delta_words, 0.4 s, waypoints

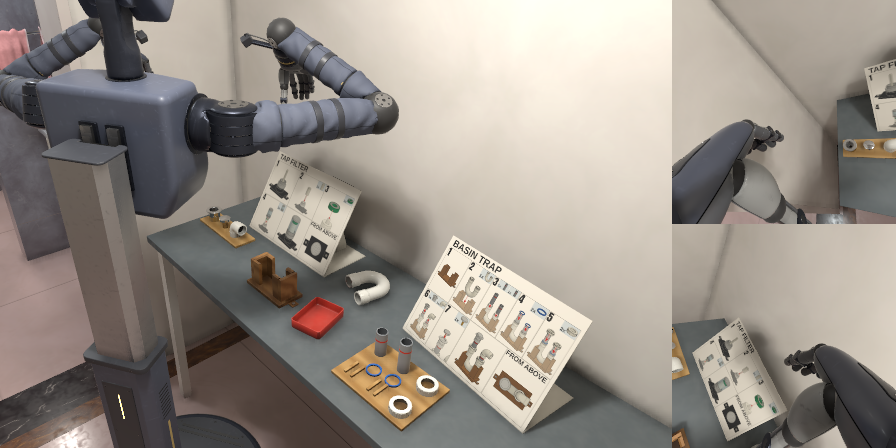R -110 436 1434, 0 100 0, 26 0 97, 96, tips 15 -12 123, 21 106 124, 4 106 125, -13 107 122, -28 104 102. L -571 456 1582, 0 100 0, -26 0 -97, 96, tips 15 12 123, 21 -106 124, 4 -106 125, -13 -107 122, -28 -104 102. Base. Camera 1001, 2 50 87, 100 -3 0

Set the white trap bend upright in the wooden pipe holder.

R near 1 L right 0 B500500390
